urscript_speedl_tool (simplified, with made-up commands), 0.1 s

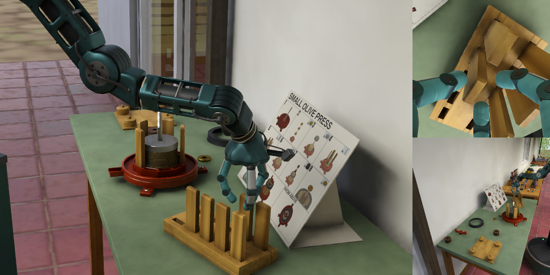R 101 588 1194, 0 100 -1, -76 -1 -65, 36, tips 0 -27 153, 23 13 152, -22 13 152. Base. Camera 723, 1 35 94, 100 -3 0

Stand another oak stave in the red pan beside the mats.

speedl(in_tool([0.000, -0.003, 0.012, 0.00, 0.00, 0.00]), a=5)
rq_move(193)
set_thumb([0.000, 0.000, 0.000])
set_index([0.000, 0.000, 0.000])
set_middle([0.000, 0.000, 0.000])
set_base([0.000, 0.000, 0.00])
